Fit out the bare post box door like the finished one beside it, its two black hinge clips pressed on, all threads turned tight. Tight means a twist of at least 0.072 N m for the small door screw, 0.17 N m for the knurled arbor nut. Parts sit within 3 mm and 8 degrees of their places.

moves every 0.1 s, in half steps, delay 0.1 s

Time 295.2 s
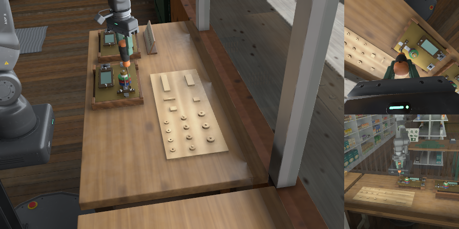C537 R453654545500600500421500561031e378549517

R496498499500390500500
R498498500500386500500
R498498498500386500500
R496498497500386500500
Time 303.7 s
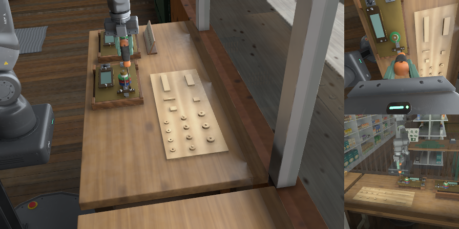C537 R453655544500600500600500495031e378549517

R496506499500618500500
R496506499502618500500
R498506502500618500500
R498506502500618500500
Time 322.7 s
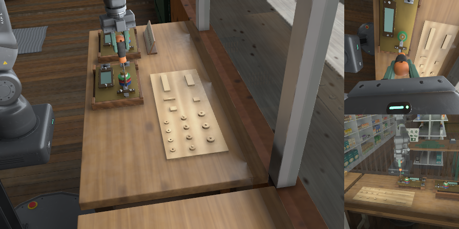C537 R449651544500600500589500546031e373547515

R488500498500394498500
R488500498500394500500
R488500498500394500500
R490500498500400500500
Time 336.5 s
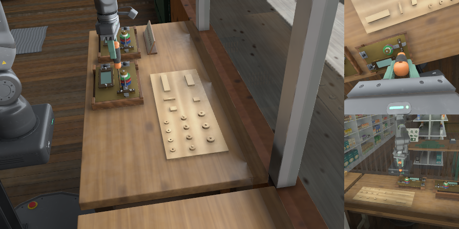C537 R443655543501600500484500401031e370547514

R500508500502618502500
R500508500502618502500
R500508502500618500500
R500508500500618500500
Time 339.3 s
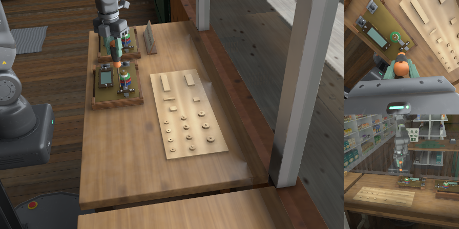C537 R443654543500600500592500462031e370547514

R500500498502386500500
R500500500500386498500
R502498502500386498500
R500500502500394500500
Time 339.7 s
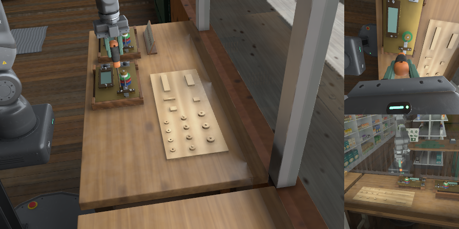C537 R444654543500600500590500544031e371547514

R500506500500434500500
R500512498500476500500
hold
R498508500500500500500
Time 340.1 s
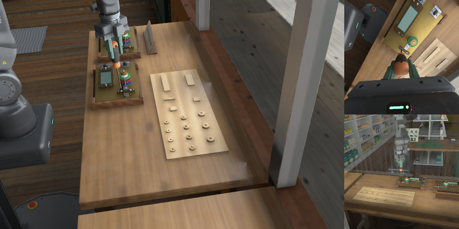C537 R444655543500600500565500576031e371547514

R498508500
hold
R498508498502508500500
R498508498502548500500
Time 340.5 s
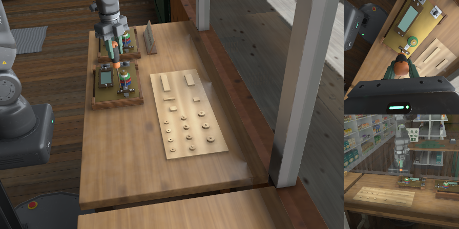C537 R444655543500600500565500576031e371547514

R498508498500592500500
R496508499500614502500
R496508497500618500500
R496508497500618500500
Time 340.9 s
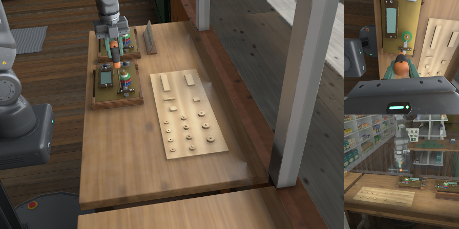C537 R444655543500600500598500520031e371547514

R496508499500618502500
R496508499500618502500
R496508499500618500500
R496508499502618500500
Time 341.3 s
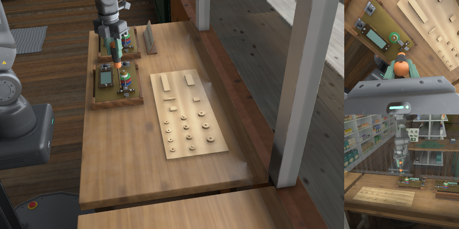C537 R443655543501600500579500439031e371547514

R498508500502618502500
R498508502500618502500
R498508502500618502500
R498508502500618500500
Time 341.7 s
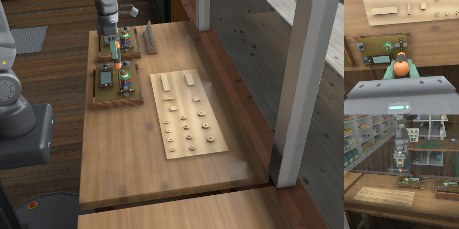C537 R443655543501600500505500400031e370547514

R498508500502618500500
R500508500502618502500
R500508500502618502500
R500508502500618502500
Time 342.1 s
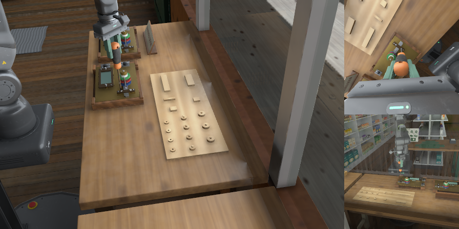C537 R443655544500600500428501431031e371547514

R500508500500618500500
R500508500502618500500
R500508498502618500500
R500510498502618502500
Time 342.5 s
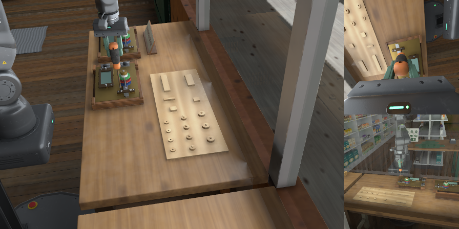C537 R443655544501600500400501510031e371547514

R500508498502610502500
R500502500500566502500
R498496500500510500500
R496494499500452500500
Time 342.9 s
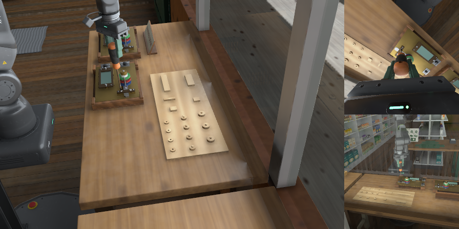C537 R444655544500600500423500564031e371547514

R496494499500410500500
R498498500500390500500
R498500498500386500500
R496500497500386500500
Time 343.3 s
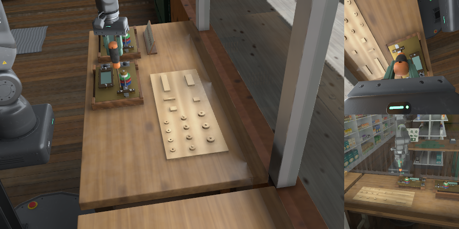C537 R443655544500600500400500503031e371547514

R496498497500386500500
R496498497500386500500
R498498498500386500500
R498500498500386500500
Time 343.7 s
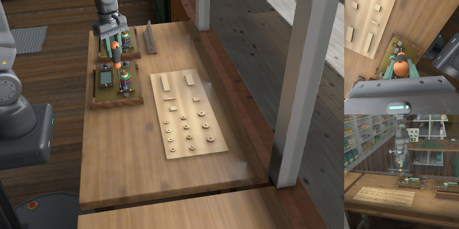C537 R443654544500600500432500427031e370547514

R499500496500386500500
R499500496500386500500
R501498496500384500500
R500498498500384500500
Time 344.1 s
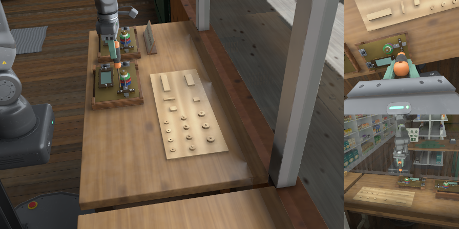C537 R443655543500600501511501401031e370547513

R500500498500386500500
R500500498500386498500
R500498498500386498500
R500498498498386500500
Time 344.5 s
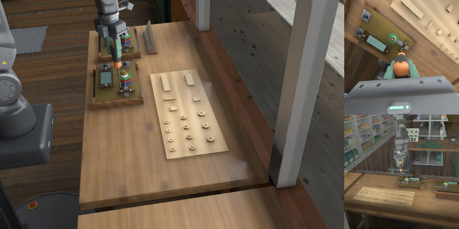C537 R443655543500600501582500443031e370547513

R502498498498386500500
R502500500500386500500
R500500500502386500500
R500498500500386498500
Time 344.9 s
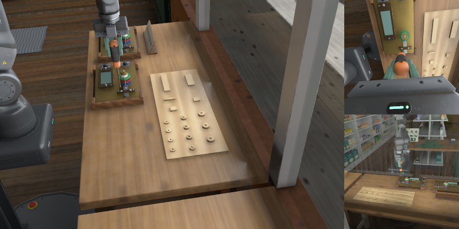C537 R444655543500600500597500524031e371547514

R500500500500394498500
R500506500500432500500
R500512500
R498508500500496500500
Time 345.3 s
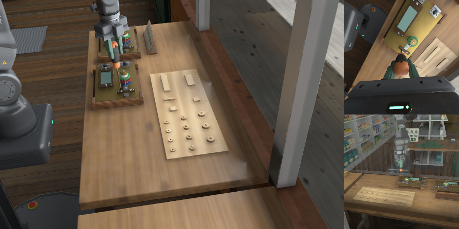C537 R444655543500600500565500576031e371547514

hold
hold
hold
R498510498502546502500
R498510498502592502500
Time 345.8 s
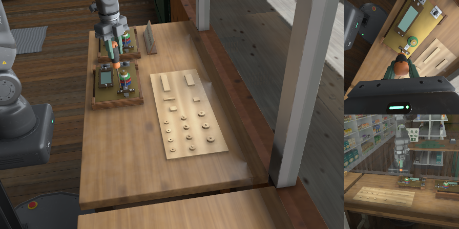C537 R444655543501600500564500577031e371547514

R496510497500612502500
R496510499500614500500
R496510499500614500500
R496510499500612502500
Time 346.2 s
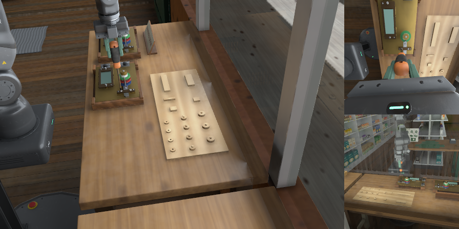C537 R444655543501600500599499513031e371547514

R496510499500612502500
R496510499500614502500
R496510499502614500500
R496510499502614500500
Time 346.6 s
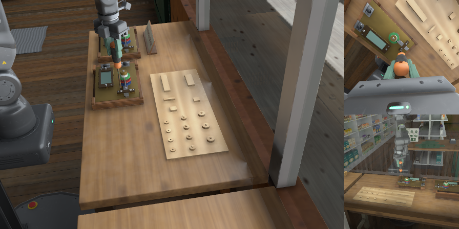C537 R443655543501600500577500436031e371547514

R498510502500614502500
R498510502500614502500
R498510502500612502500
R498510500502612502500
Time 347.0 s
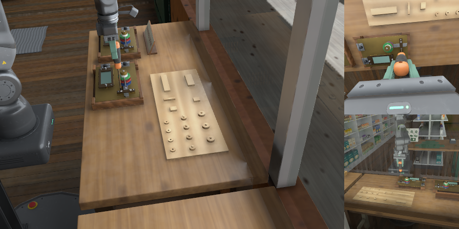C537 R443655543501600500505500400031e371547514

R500510500502614502500
R500510502500614502500
R500510502500614502500
R500510500502614500500
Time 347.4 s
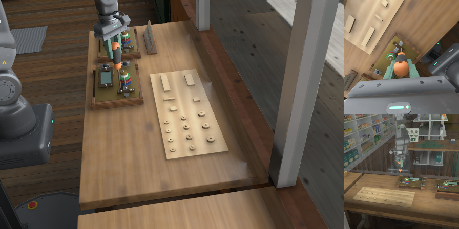C537 R443655544500600500430500429031e371547514

R500510500502614500500
R500510500502612502500
R500510500500608502500
R500510500500602500500
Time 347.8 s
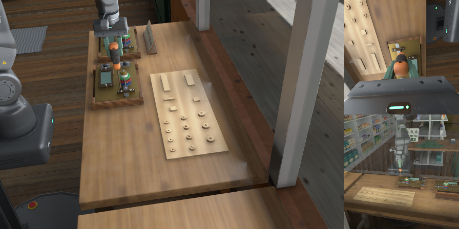C537 R443655544500600500400500503031e371547514

R498510498502588500500
R500508498502570500500
R500502498
R498496500500498502500
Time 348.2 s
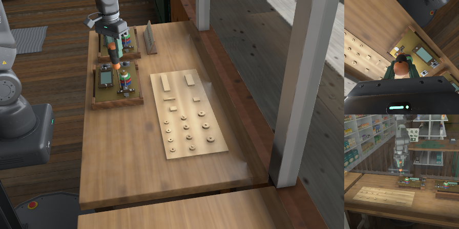C537 R444655544501600500421500562031e371547514

R498494500500450500500
R496496499500410500500
R496498499500390500500
R496500499500386500500
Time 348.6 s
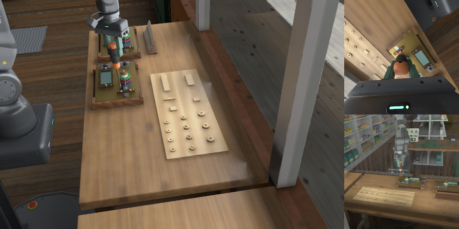C537 R443655544500600500406500534031e371547514

R496498497500386500500
R496498497500386500500
R498500498500386500500
R498500498500386500500
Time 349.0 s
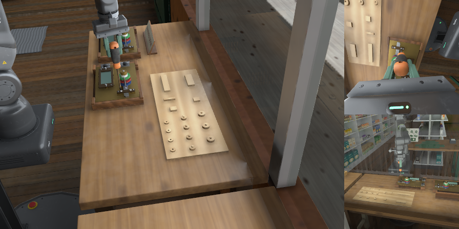C537 R443655544500600500412500452031e370547514

R499500496500386500500
R499498496500386500500
R499498496500386500500
R498500498500384500500
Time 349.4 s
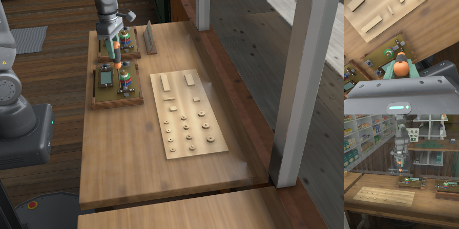C537 R443655543500600500479500402031e370547514

R500500498500384500500
R500500498500386500500
R500500498500386500500
R500500498500386500500
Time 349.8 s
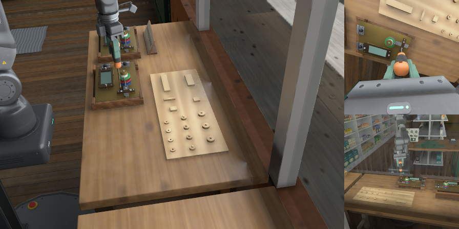C537 R443655543500600501560501420031e370547514

R500498498500386500500
R500498498500386500500
R500500498500386500500
R502500500500386498500
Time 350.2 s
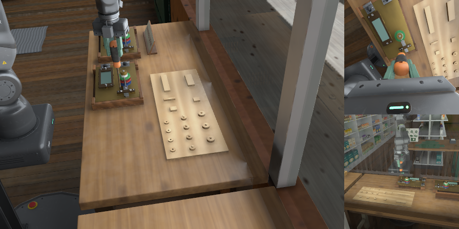C537 R443655543500600500600500493031e371547514

R502500500500386498500
R500500500500392500500
R500506500500432500500
R498512500500476500500
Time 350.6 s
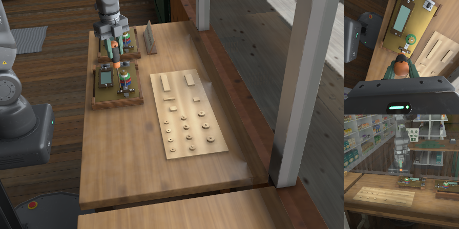C537 R444655543500600500572500569031e371547514

hold
R498510500
hold
hold
R498510500500528500500
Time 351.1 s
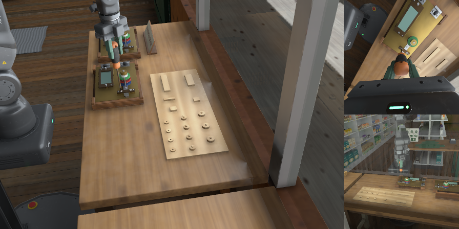C537 R444655543500600500564500577031e372547514

R498510498500556500500
R498510498500568500500
R498510498500570502500
R496510497500570500500
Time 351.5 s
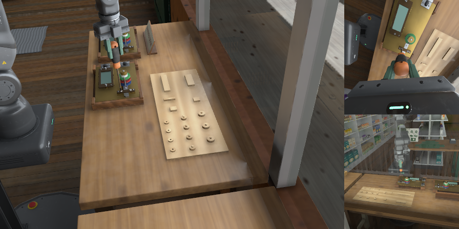C537 R444655543500600500585500552031e371547514

R496510497500568500500
R496510499500568500500
R498510500500570502500
R498510500500570502500
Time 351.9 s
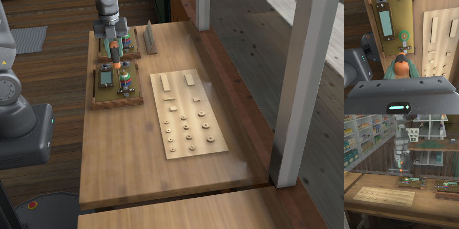C537 R443655543501600500600499505031e371547514

R498510500500570502500
R496510499500570500500
R496510499502570500500
R498510500502570502500
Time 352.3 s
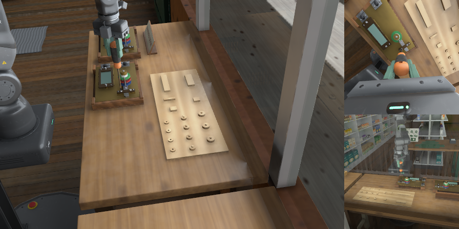C537 R443655543501600500590499457031e371547514

R498510500502568502500
R498510500500554502500
R498510500500538500500
R500500500500490500500
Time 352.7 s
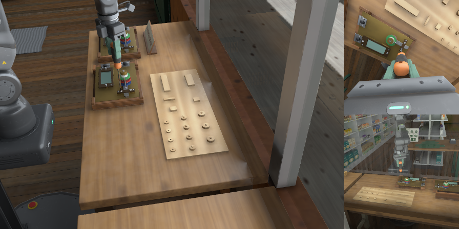C537 R443655543501600500564500423031e371547514

hold
hold
hold
hold
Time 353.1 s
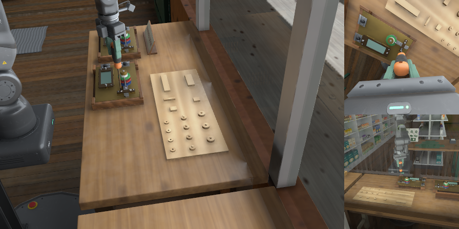C537 R443655543500600500567500426031e371547514

R498502498500518500500
R498504498500534500500
R498506498500536500500
R500506500500530500500
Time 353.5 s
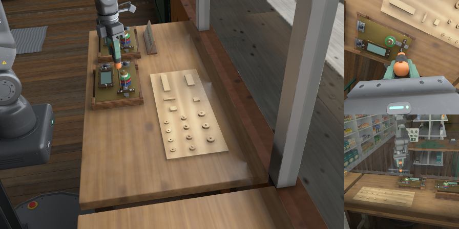C537 R443655543501600500556500417031e371547514

R500506500500522500500
hold
hold
R500502498500498500500
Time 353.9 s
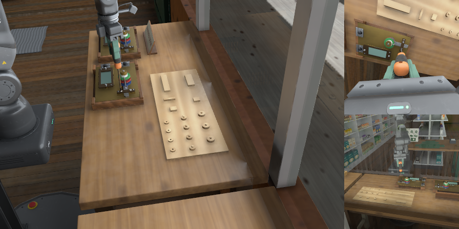C537 R443655543500600500547500412031e371547514

R500500498500494500500
R498494498
R498490500500498500500
R498488500
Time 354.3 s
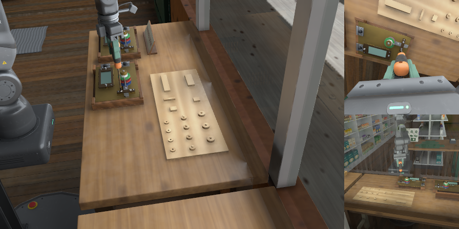C537 R443655543500600500550500413031e370547514

R498486500500496500500
R495484503500482500500
R489484508500462500500
R486488510500432498500
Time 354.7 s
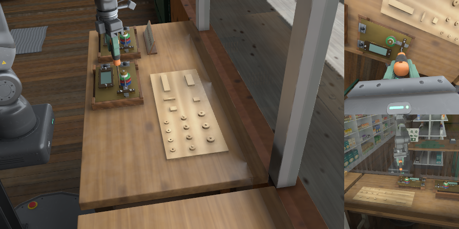C537 R442652544500600500558500419031e369547513

R486494510500406498500
R484498512500394500500
R484500514500390500500
R482500513500390500500
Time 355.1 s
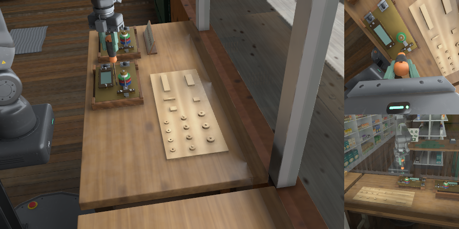C537 R439651546500600500597500475031e367546512

R480500513500392500500
R482498513500392500500
R481498515500392500500
R481498515500390500500
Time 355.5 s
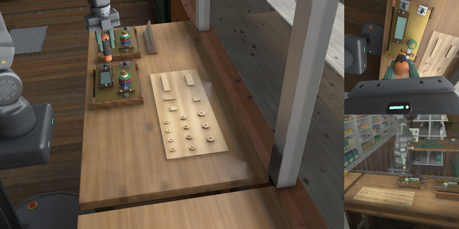C537 R435651549500600500585500553031e365546512

R482498513500390500500
R482500513500392500500
R482500513500392500500
R484500512502392500500
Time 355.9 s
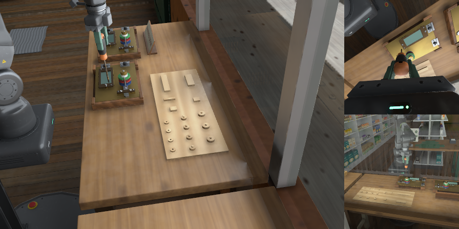C537 R431651553500600500519500598031e363546511

R486500510502398500500
R489504508500424500500
R489506508500452500500
R493504505500476500500
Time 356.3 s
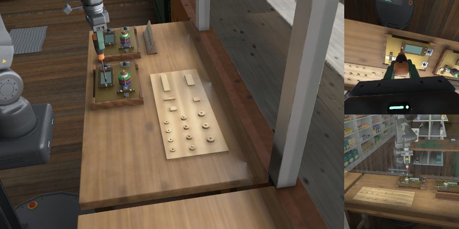C537 R429652555500600500456500590031e362546511

hold
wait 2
R498500500
hold
hold
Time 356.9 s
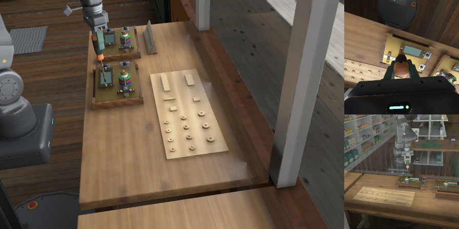C537 R428652556500600500450500587031e362546511

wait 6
R500508498
R500516498
R500516500
R498512500500508500500
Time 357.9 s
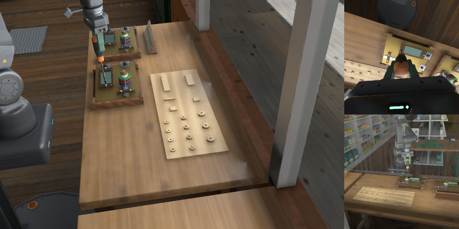C537 R428654556500600500450500587031e363546512

R498508498500548498500
R501506496502592498500
R501506496502614500500
R500506498500620500500
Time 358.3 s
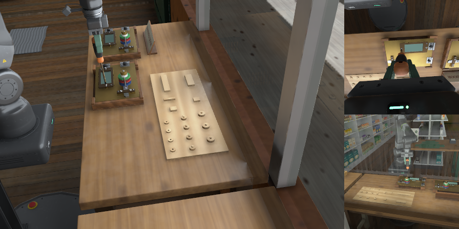C537 R428655555500600500493500600031e363546512

R500504498500620500500
R499504496500620500500
R499504496502620500500
R498506498500620500500
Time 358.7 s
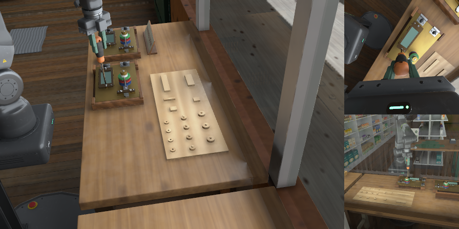C537 R428655555500600500573500568031e363546512

R498506500500620500500
R498506500500620500500
R498506498502620500500
R498506500502618500500
